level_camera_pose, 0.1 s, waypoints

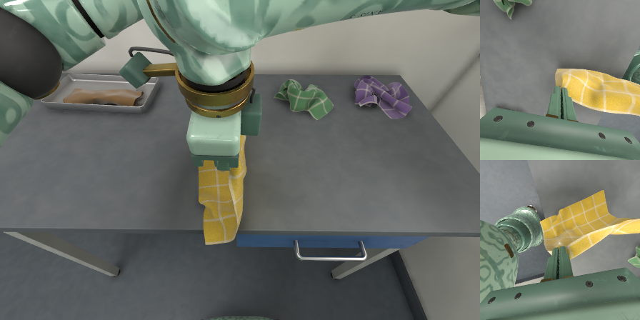R -24 251 196, -1 100 10, 3 -10 99, 2. L -17 257 406, -1 100 9, -3 9 -100, 2. Base. Head 0 52. Camera 1323, 0 79 61, 100 0 0
R494563299499600510503490599002 L496564351499600509497509400002 B500500500 E500500

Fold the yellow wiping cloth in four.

R504573299499600504504496600000 L506574351500600504496504400000 B500501501 E504500
